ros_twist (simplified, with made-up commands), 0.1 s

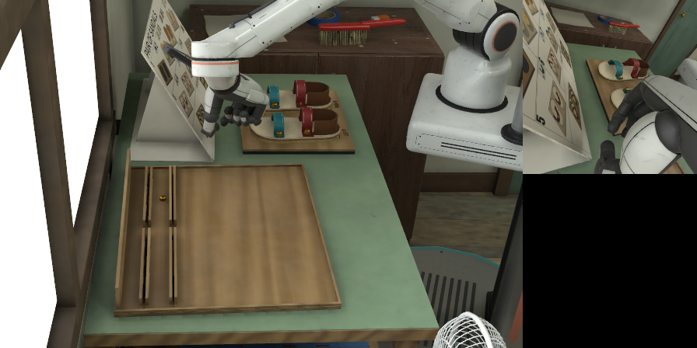R 576 361 84, 24 -9 -97, -29 -96 1, 5, tips 25 47 155, 25 85 157, 9 62 105, -14 58 93, -31 55 85. Base. Camera 86 1765 923, 23 -81 -54, -95 -29 4

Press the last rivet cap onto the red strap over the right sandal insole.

twist: {linear: {x: 0.062, y: 0.274, z: 0.001}, angular: {x: -0.02, y: -0.13, z: 1.24}}
gripper: {position: 0.005}
thumb: {thumb_x: 0.000, thumb_y: 0.000, thumb_z: 0.000}
index: {index_x: 0.000, index_y: 0.000, index_z: 0.000}
middle: {middle_x: 0.000, middle_y: 0.000, middle_z: 0.000}
ring: {ring_x: 0.000, ring_y: 0.000, ring_z: 0.000}
little: {little_x: 0.000, little_y: 0.000, little_z: 0.000}
cmd_vel: {linear: {x: 0.000, y: 0.000}, angular: {z: 0.00}}
